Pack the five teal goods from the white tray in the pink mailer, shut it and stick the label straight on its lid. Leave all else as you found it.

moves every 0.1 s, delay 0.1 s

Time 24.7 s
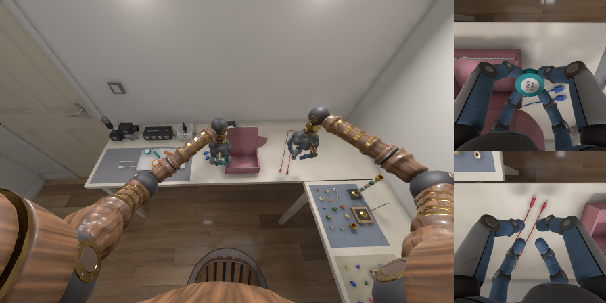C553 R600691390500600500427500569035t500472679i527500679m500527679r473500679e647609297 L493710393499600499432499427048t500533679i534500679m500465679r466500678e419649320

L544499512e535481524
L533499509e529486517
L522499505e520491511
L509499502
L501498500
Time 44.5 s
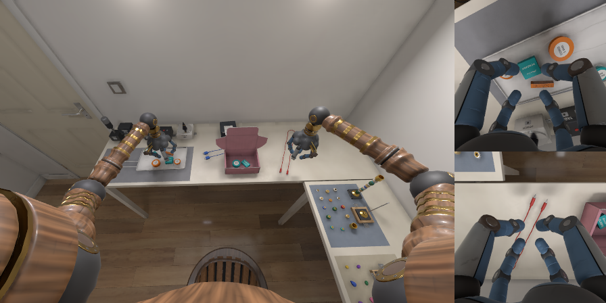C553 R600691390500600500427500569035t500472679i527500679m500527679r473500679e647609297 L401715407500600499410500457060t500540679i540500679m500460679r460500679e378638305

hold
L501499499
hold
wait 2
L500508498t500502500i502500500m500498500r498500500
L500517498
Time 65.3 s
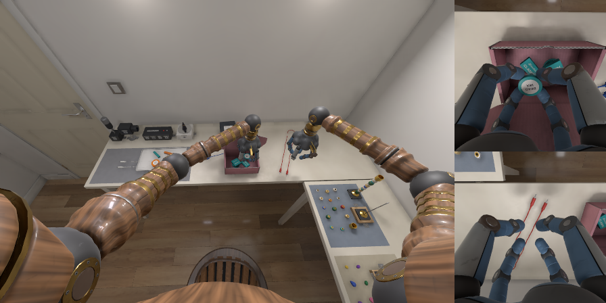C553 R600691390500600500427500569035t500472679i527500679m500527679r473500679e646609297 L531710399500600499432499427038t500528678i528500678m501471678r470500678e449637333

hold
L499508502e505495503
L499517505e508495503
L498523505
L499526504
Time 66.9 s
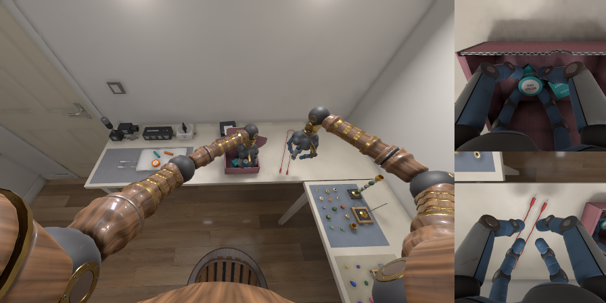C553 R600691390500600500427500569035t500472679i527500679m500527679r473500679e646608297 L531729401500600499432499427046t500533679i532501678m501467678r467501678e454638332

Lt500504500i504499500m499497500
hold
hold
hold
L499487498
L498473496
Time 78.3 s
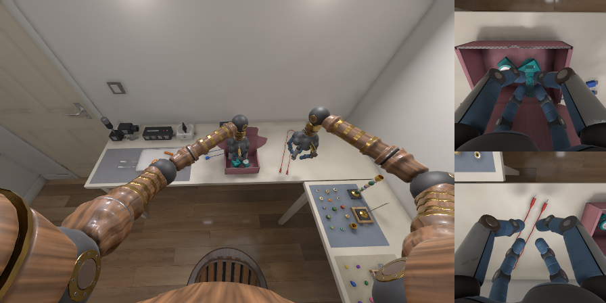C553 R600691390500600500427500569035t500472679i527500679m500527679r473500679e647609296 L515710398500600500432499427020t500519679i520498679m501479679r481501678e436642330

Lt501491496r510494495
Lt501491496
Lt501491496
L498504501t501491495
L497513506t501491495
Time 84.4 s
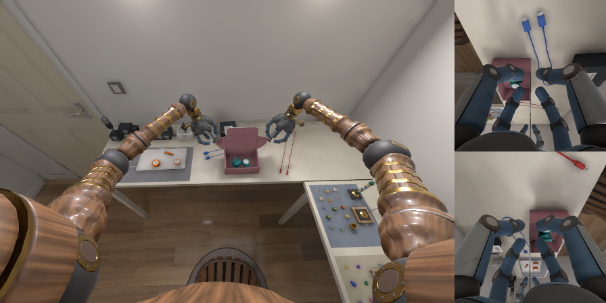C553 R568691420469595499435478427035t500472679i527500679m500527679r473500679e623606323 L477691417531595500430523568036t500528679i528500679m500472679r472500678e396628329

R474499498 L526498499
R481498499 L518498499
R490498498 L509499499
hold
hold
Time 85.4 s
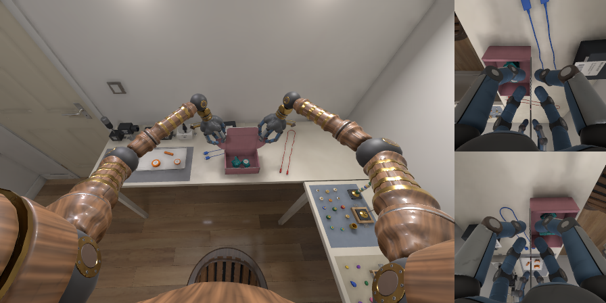C553 R557690420469595499434478428028t500477679i524500679m500524679r476500679e619606325 L488691417531595501430523568028t500524679i524500679m500476679r475500679e403627333

Rt500505500i495500500m500495500r505500500 Lt500495500i495500500m500506500r504500500
Rt500505500i495500500m500495500r505500500 Lt500495500i495500500m500506500r505500500
Rt500505500i495500500m500495500r505500500 Lt500495500i495500500m500506500r505500500
Rt500505500i494500500m500494500r506500500 Lt500495500i494500500m500506499r505500500
Rt500505500i494500500m500494500r506500500 Lt500494500i494500500m500507499r505500500
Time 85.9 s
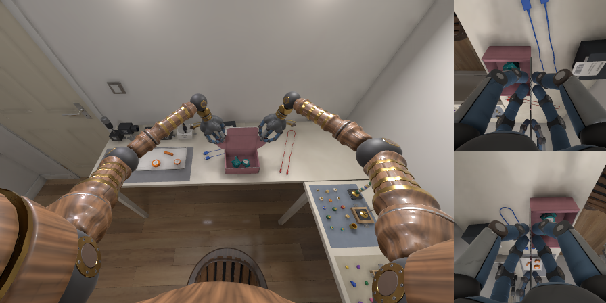C553 R557690420469595499434478428012t500485679i517500679m500517679r483500679e619606325 L488691417531595501430523568011t500516679i517500679m500485680r482500679e403627333

Rt500501499i494500499m500499499r506500499 Lt500499499i494500499m500502499r505500500
Rt500500499i499500499r504500499 Li498500499r505500500
Rt500505497i494500496m500493496r506500496 Lt500498499i497500499m500503499r501500500
Rt500508496i490500494m500488495r509500494 Lt500493498i493501497m500508497r505500497
Rt500510495i486499492m499485493r512500492 Lt500491496i489501494m500512494r509500494
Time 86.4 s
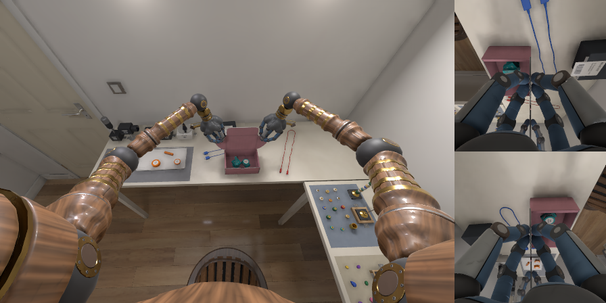C553 R557691420469595499434478428006t500488679i513500679m501513679r488500679e619606325 L488691417531595501430523568006t500513680i513499680m500487680r486500679e403627333

Rm499487493r512500493 Lt500489495i486501492m500515492r512500493
R500499498500501500500 L500499498500499500500
R500499497500505500500 L500499497500495500500t500491495r510499494
R499498495501509500500m499489494 L500499495500490500500
R499498493501514500500 L500498493500486500500
R499499492500517500500 L501499492500484500500e497507494
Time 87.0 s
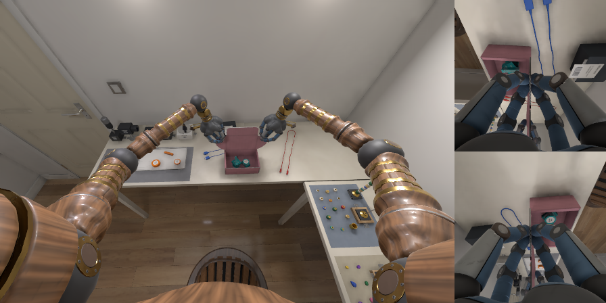C553 R557691419469595501429478433005t500488679i513500679m501512679r488500678e621607323 L488691416531595503425523562005t500512679i512499679m500488680r487500678e402629331

R499499492500517500500e507503493 L502499492500483500500
R498499492500517500500e507502493 L502499493500482500500
R497499492500518500500e506503494 L502499492500482500500r508498495
R496500492500518500500m497489494r510500494 L503500492500482500500
R496498493500517500500 L504499493500482500500
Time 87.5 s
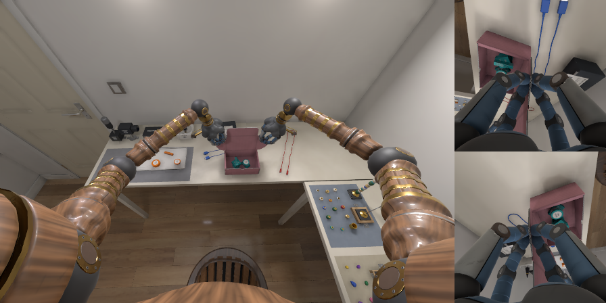C553 R556690416472595513410479463006t500487679i513499679m502513679r489500678e629609317 L489690413528595514408522532005t500513680i512500679m502488680r488500678e400635325

R495499493500517501500 L505499493500482500500
R495499493500518501500 L505499493500482500500
R495499494500518500500 L506499493500482500500
R494499494500517500500m496489494e498503500 L506500493500482500500i487500492m498514492r507498496
R493499494500517500500 L506499494500483500500
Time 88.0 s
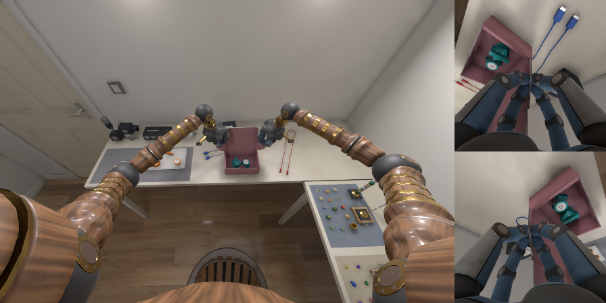C553 R554690414478595521403478495006t500487679i513500679m501512679r489499678e630612313 L491690411521595522402522498005t500513679i512500679m501488679r488500678e403641322

R493499494500517500500 L506499495500483500500
R493499495501518500500 L506499495501482501500
R494500493502517500500 L507500494502482500500
R494501491504516500500 L507501492503483500500e511508496
R494502490505516501500 L507501490505484500500e510509493
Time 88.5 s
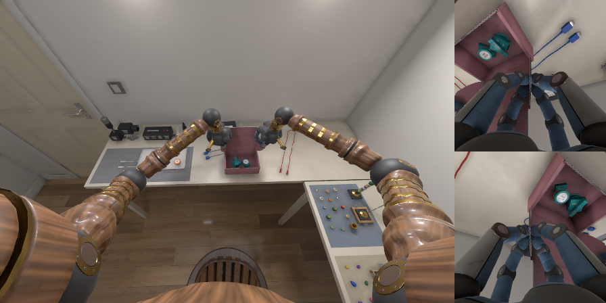C553 R552690411485595528405478523005t500488679i513500679m501512679r488499678e630616311 L494690409513595528407522469005t500513679i512500679m501488679r488500678e408645320

R493503489506516501500 L507502489507484500500e511512490
R493503489507516501500 L507503489507483499500e512514489
R493504489508516502500 L507504489508483499500
R494505489509515503500e495523485 L506504489509485499500
R495506488510514503500t501509495i488498493m496489494e495524482 L506506489510486498500
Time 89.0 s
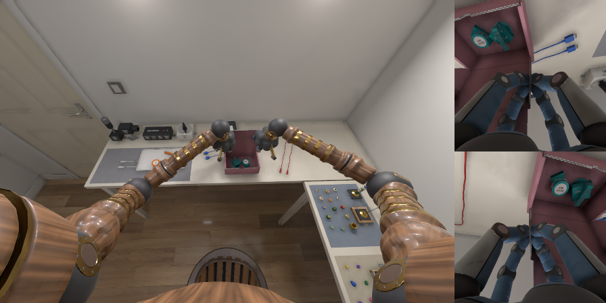C553 R549692407493590542417471548005t500488679i512500679m501513679r488499678e629626304 L497692405503591542422529445005t500512679i512500679m500488679r488500678e414653313

R495508487511513503500 L506507488511487498500
R496510486513511503500 L505509486513489498500
R498512485516506502500 L503512485516493499500
R500515485517502501500 L501514484517497501500t501490495r507497497e498519463
R500516485518500500500 L500516484518499502500e495516463
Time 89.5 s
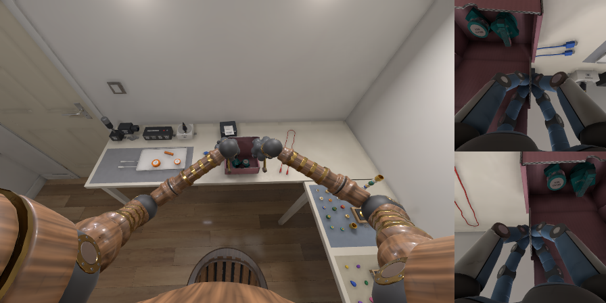C553 R548696401498578563430454555005t500488678i512500678m501513679r488500678e628641289 L500696399496579562436545438005t500512679i512499679m500488679r488500678e418663299

R501517486518500500500 L500517485518500502500
R501518487518500501500 L500517486518500501500
R500519488518500501500 L500518487518500501500
R500520489518500500500e485523459 L500519488518500501500t501491495i487502493m498515491r507498496
R500519490517500500500 L500519490518501501500t501491495
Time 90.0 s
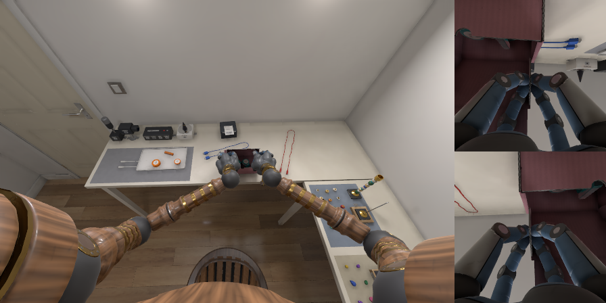C553 R548704395497550587431436535005t500488679i512500678m501513679r488500678e624657261 L500704393494550586435564458005t500512679i512499679m500487680r488500678e412670281

R500517492515500500500 L500517492515501501500t501491495
R500514494512500500500 L500513494511500501500t501491495
R500508497 L500507497t501491495m499515491
R500503498502500500500 L500502498502500500500t501491495
Lt501491495r507497496
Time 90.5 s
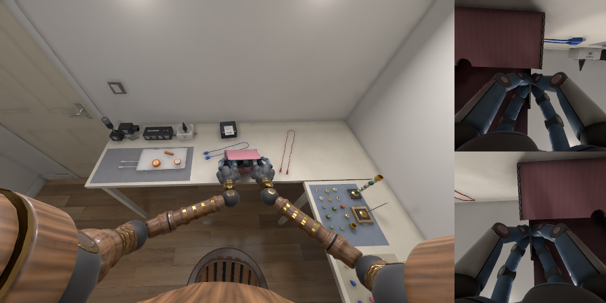C553 R548710393497531595432430521005t500488679i512500678m501513679r488500678e618663250 L500710390494531595434570472005t500512679i512499679m500488679r488500678e412670280

R499500499 Lt501491495
Rt501507497i491498496m496491496r508500496 Lt501491494
Rt500502499i497499499m499497499r503500499 Lt501491495
Rt500499500i501500500m500501500r499500500 Lt501491495
Ri501500499 Lt501490495r506497497
Rt500498499i502500499m500502499r498500499 Lt501490495
Rt500497500i502499500m499502500r498500500 Lt502490495
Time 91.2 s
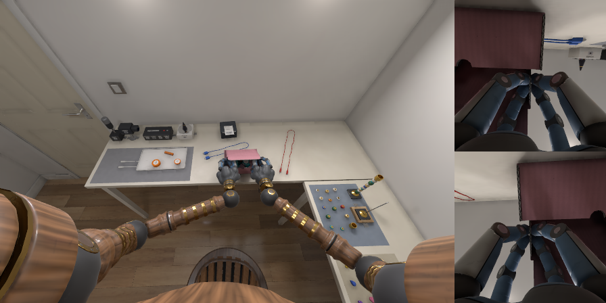C553 R548710392497531595432430521008t500486679i514501679m501514679r487499679e618663250 L500710390494531595434570473005t500512679i512499679m500488679r488500678e412670280

Rt500494500i506499500m499506500r494500500 Lt502490495
Rt500494500i505500500 Lt502491495
Rt500495500r496501500 Lt502491495
Rt500498500m500501500 Lt502491495
R500498497t500501500 L499499500499500500500t502491495m499516491
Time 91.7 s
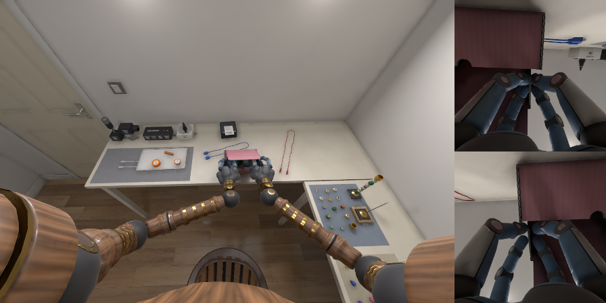C553 R548711392497531595432430521021t500479679i519500678m500520679r481500678e617663250 L500710390494531595434570473004t500512679i512499679m500488679r487500678e412670280

R502496489 L499497501497500500500t502491495
R505493480t500502500i498500500m500497500r502500500 L499493502494500500500t502491495r506497497
R508488478497502503500t500505500i496500500m500495500r504500500 L500490502491500499500t502491495
R512487482494505505500i496500500m500495500r504500500 L499488504490500499500t502491495
R514488493491507508500t500505500i495500500m500494500r505500500 L499487505489500499500t502491494
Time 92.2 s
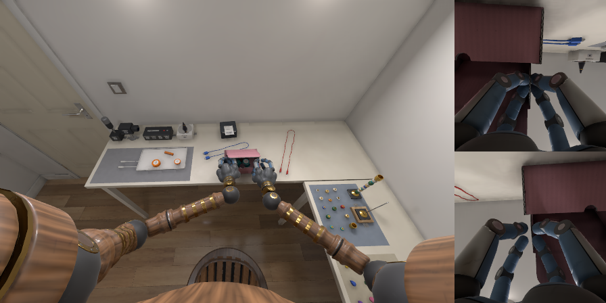C553 R551707385498534594434429524015t500483679i518500679m500517679r483500679e624659246 L500708391494541591434567465005t500512679i512499679m500487680r487500678e412670280

R516489503489509510500t500505500i495500500m500494500r505500500 L499487505489500499500t502491495
R516490508489509510500t500505500i495500500m500494499r505500500 L499490505491500499500t502491495
R516490508489509510500t500505500i495500500m500494499r505500500 L499492503493500500500t502491495
R517490508489509510500t500505500i494500500m500494499r506500500 L499495501496500500500t502490495e508502499
R516489508488509510500t500506499i493500499r507500499 Lt502490495e505502498
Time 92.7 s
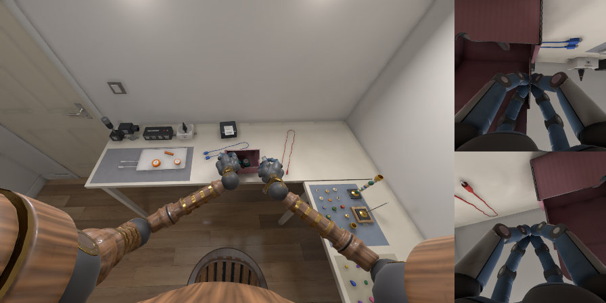C553 R559703386505551586452426546004t500488680i513500680m500512680r487500680e626658248 L500703393494555583435561455005t500512679i512499679m501488680r488500678e414670282

R516490508488509510500t500505498i494500497m500493497r507500497 Lt502491495
R515490509489509510500t500507496i491500495m500490495r510500495 Lt502491494m498516490
R512491512489510510500i491500495m500489495 Lt502491494
R508493514489510510500 Lt502491495
R503494517489509510500 Lt502490495
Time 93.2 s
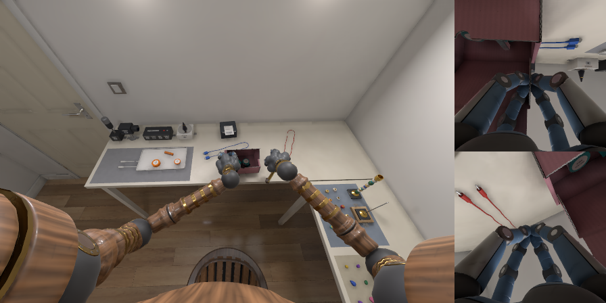C553 R568698392506571570479432571001t500490680i512500681m500511681r489500681e622658259 L500703393494556582435560454005t500512679i512499679m501488679r488500678e415670281

R500495519489509510500i491499496m500491495r509500495 L499499499t502490495
R497496521489509510500 Lt502490495
R495496522489509509500r508500495 Lt502491495
R494496523489509509500t500506497i492499495 Lt502491495
R494497523489509510500m501491495r508499495 Lt502491495
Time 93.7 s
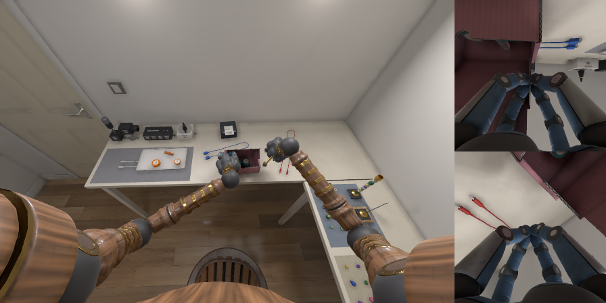C553 R568697403502586552504448586001t500490680i512500681m500510681r489500681e616656279 L500703393494556582435560454005t500512679i512499679m501488679r487500678e415670281

R495497523489509510500i492500495 Lt502491495
R496496523490509510500m501492495 Lt502491495
R495496523490509510500i492500496r508500496 Lt502491495
R494496522489509510500t500505497 Lt502491495
R492496521489509510500m500492496 Lt502491495
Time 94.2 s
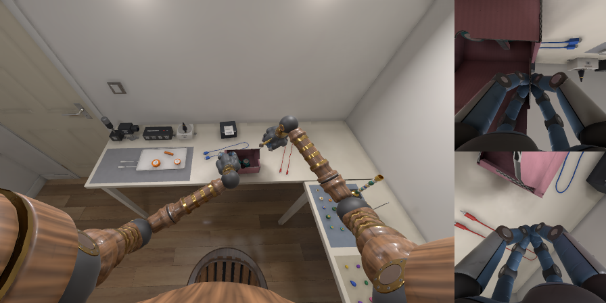C553 R565697414493594534526469591001t500490680i512500680m500510681r488500680e612648296 L500703393494556582435560454005t500512679i512499679m501487679r487500678e415670281

R488498518490509510500i493499496e489479533 Lt502491495
R480499513490509510500t500505497r507500496 Lt502491495
R472499507490509511500 Lt502491495
R463501501489509511500 Lt502491495
R456504497489509510500m500493496 Lt502491495
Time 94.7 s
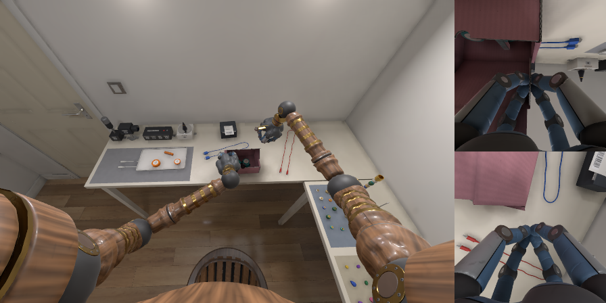C553 R555696422478596516545495589001t500489680i512500680m500510681r488500680e604639312 L500703393494556582435560454005t500512679i512499679m501488679r488500678e415670280

R451504493490509509500 Lt502490495
R450504491491508509500i493500496e476498512 Lt502491495
R452504490491508509500e478498511 Lt502491495
R457504490491507508500 Lt502491494
R469505489494505506500t500504497i494500496m501493496 Lt502491494
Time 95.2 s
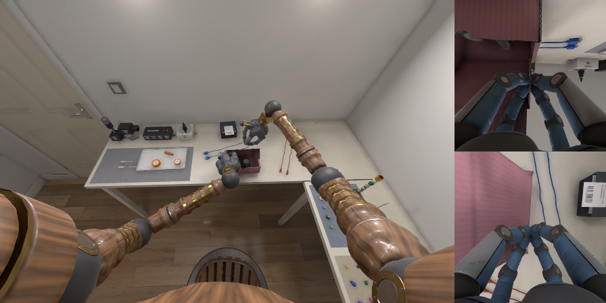C553 R527699418461592501559524577002t500489680i512500680m500511680r488500680e589638320 L500703393494556582435560454005t500512679i512499679m501487679r488500678e415670280

R482505489497503504500r506500496 Lt502493496i490502495m498513493r504498498
R493503493 Lt501497499i497501498m499504498r501499499
Lt500500501i501500500m500499500r499500500
Rm500494496 Lt500501500i501500500m500499500r499500500
Ri494500497 Lt500502500i502500500m500498500r498500500
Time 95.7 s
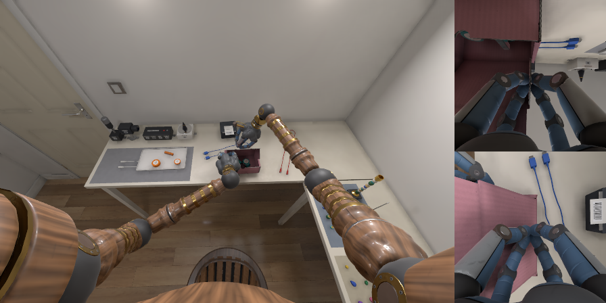C553 R520701415457590498560531574002t500489679i512500679m501510680r488500680e587640319 L500702393494556583435560454008t500513680i514499680m501486680r486500678e415670280

Lt500503500i502500500m499498500r497500500
Rr506501497 Lt500506499i506501499m499495499r494500500
Lt500508499i507501499m499493499r493500500
R500499498i494499497 Lt500508499i505501500m499495500r495500501
Lt500503500r498500501
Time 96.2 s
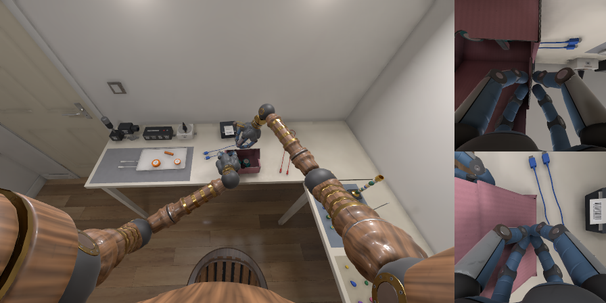C553 R520701415457590498560530574002t500489679i512500679m500511680r488500680e587640318 L500703393495556582435561454022t500522679i520500679m500480679r480500678e415670280

Lt500499500
hold
Rr505500497
Rt500504498
Ri495500497
L500498498i499500499m500502499
Rt500503497 L499493490500499500500t500497498i494500497m500506497r505500497
L499486481t500503500i503500500m500497500r497500500
Rm501494497r505500497 L500481477500502504500t500509501i510500501m500490501r491500501
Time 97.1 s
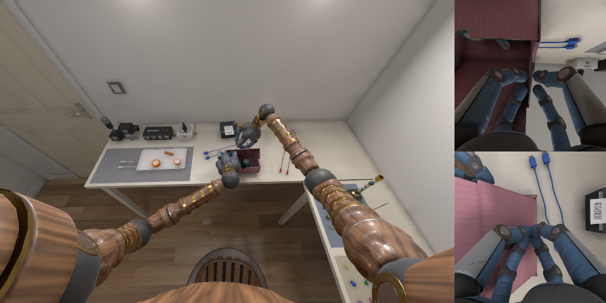C553 R520701415457590498560531574002t500489679i512500679m500511680r488500679e587641318 L500701390494556582435561454018t500520678i518500678m500482678r481500678e414670279

Rt500504498 L501480478499505508500t500511501i513500501m500488501r488500501
Rt500497500i502500500m501501499r498500500 L503482483499508511500
Rt500499500i499500500m501500499r501500500 L503485489499510513500m500496500
Rr501500500 L503487492498510514500
Ri498500500 L503487493498510515500
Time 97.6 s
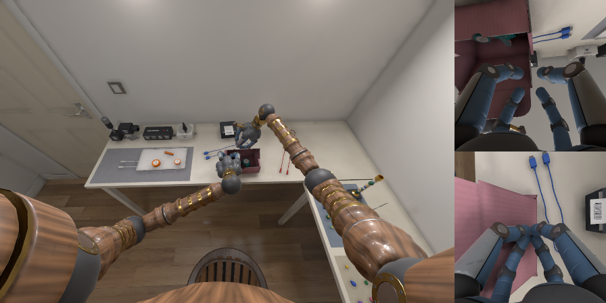C553 R520701415457590498560530574005t500487678i514499679m501512679r487500679e587640319 L501692382495557582422549462041t500531679i530500678m500470679r470500678e410668284

Ri497500500r502500500 L504487492499511514500
Ri497500499m501498500 L503487491499510514500
Rm501503500r503500499 L503487491499510514500
Rt500502500i497501499 L504487492498510514500
Ri497501499m501502499 L505487494498510514500
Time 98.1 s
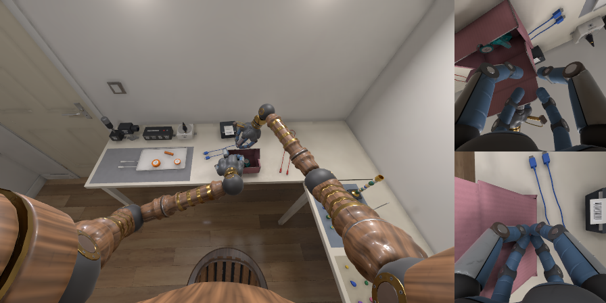C553 R520701415457590498560530574006t500487679i513499680m501512680r488500680e587641318 L503685377496558582406524478041t500531679i531500679m500470679r470500678e407663293

Rm501502500 L507489496499510514500
Rt500503499m501502499 L509491498499510514500
Rm501502500r503499499 L512491500499511514500
Ri497499499m501502500 L514493501498511513500
Rt500503499m500502500r499498499 L514493502498510513500
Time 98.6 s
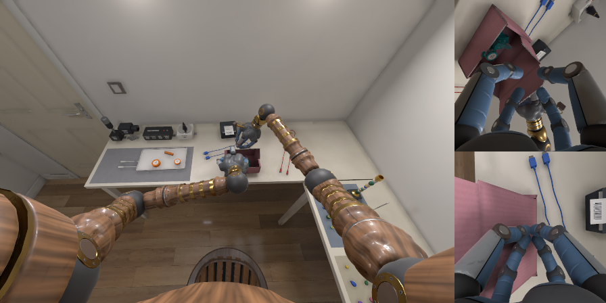C553 R520701415457590498560530574008t500488679i512500680m502516679r488500680e587641318 L508680376496559581400497498041t500531679i531500679m500470679r470500678e409657305

L514493501499510514500
Rm499501500 L514493502499510514500
Rt500500498i496499497m499498499r503498498 L514493502499510514500
Rt500501498i495499496m499496498r505498497 L514493502498511514500
Rm499496498 L514493502498511513500
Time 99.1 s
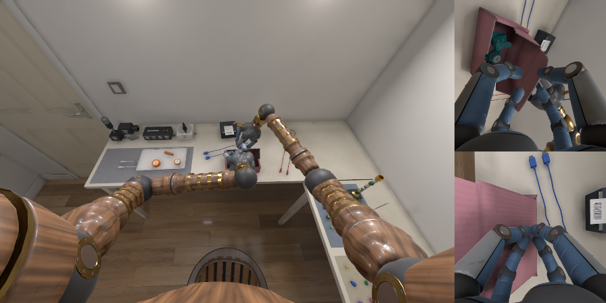C553 R520701415457590498560530574009t500488679i511500680m502517678r488500679e587641318 L516676378496560580407468519041t500531679i531500679m500470679r470500678e417648320

L514493501499510513500
Rm500498499 L514493501499510514500
L513494504498510513500
L509503511498508510500
L505511518499505506500
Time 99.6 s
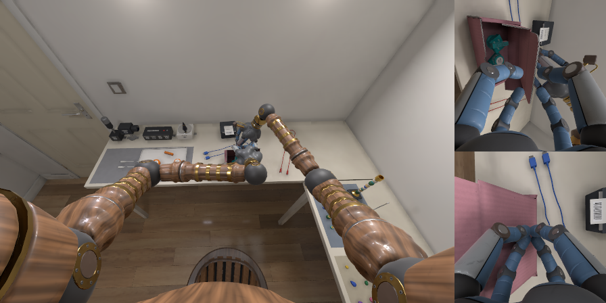C553 R520701415457590498560530574007t500488678i511500679m501515677r489500678e587641318 L523674379495562579422449536041t500531679i531500679m500470679r470500678e423641329

L501513520500503503500
L499511515
L498506507
L499501501
hold
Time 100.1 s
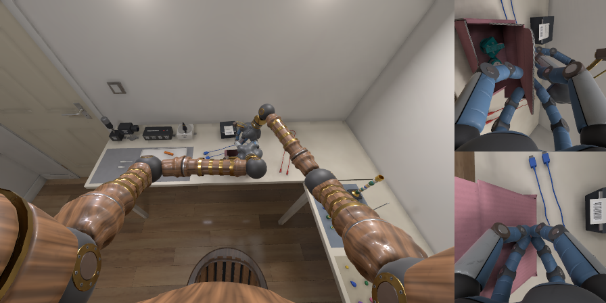C553 R520701415457590498560530574007t500488678i511500679m501515677r489500678e587641318 L525679388495562578427444540041t500531679i531500679m500470679r470500678e424638331

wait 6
Rr503499498
hold
hold
hold
R500506503500500499500 L500498501t500498500i498500500m500502500r501500500
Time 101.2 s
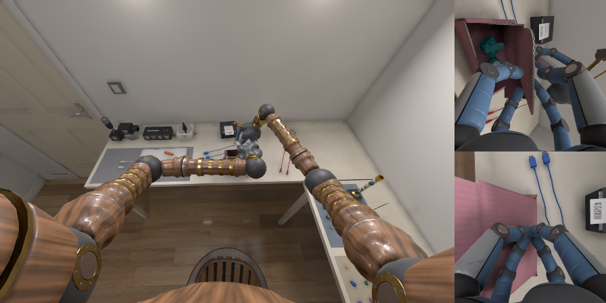C553 R520701415457590498560530574007t500488678i511500679m501515677r489500678e587641318 L525679388496562578427444540041t500531679i531500679m500470679r470500678e424638331

R500513508499500498500 L500497502t500496500i496500500m500505500r504500500
R499518512499500497500t500501499i497500498 Lt500496500i496500500
R499521514500500496500 Lt500496500i496500500m500505500r504500500
R499523514501500495500 Lt500496500i496500500m500505500r504500500
R500523514501500495500t500501499 Lt500496500i496500500r504500500
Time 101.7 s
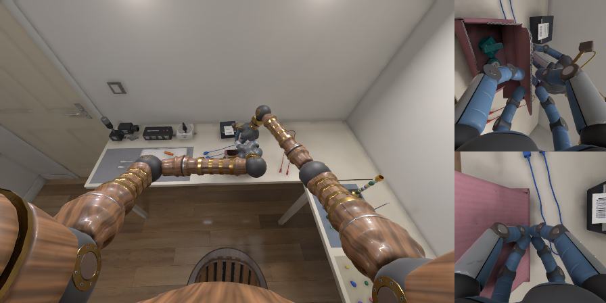C553 R520710421461592496561529574007t500488678i511500679m501515677r489500678e582636323 L525679389496562578427444540031t500526679i527500679m500475679r474500679e424638332

R500519511500500496500 Lt500499500i499500500m500501499r501500500
R500515508500500497500 Lt500497499i495500498m500506498r505500498
R500508503i496500498 Lt500499500i498500500m500501500r502500500
Lt500498499i497500499m500503499r503500499
L500499499t500495497i492500496m500507496r508500496
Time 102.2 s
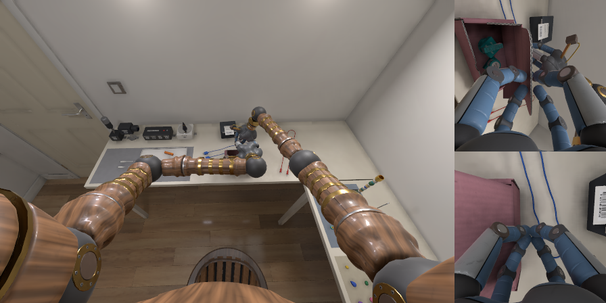C553 R520718426466594495562526574008t500488678i511500679m501515677r490500677e572629330 L525679389496562578427444540022t500522678i522500678m500480678r478500678e424638331

Lt500499501i499500501m500501501r501500501
Lt500498502i499500502m500501502r501500502
Lt500499502i500500503m500500503r500500503
Lt500496500i496500500m500504500r504500500
Rt500501499 Lt500495500i495500500m500506500r505500500
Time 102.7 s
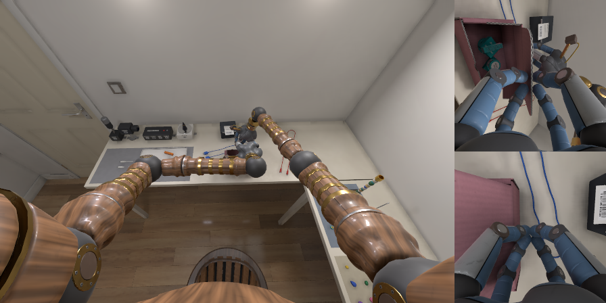C553 R520718426466594496562526574008t500488678i511500679m501515677r489500677e572629330 L525679389496562578427444540015t500518679i518500679m500483679r482500679e424638332

R500499498i496499498r502499499 Lt500495500i495500500m500506500r505500500
Lt500495500i495500500m500503500r505500500
Lt500500499i494500500m500500499r501500500
Lt500497498i497500498m500505497r504500498
Lt500493496i492500494m500512494r509500494
Lt500489495i487501492m500516492r515499492
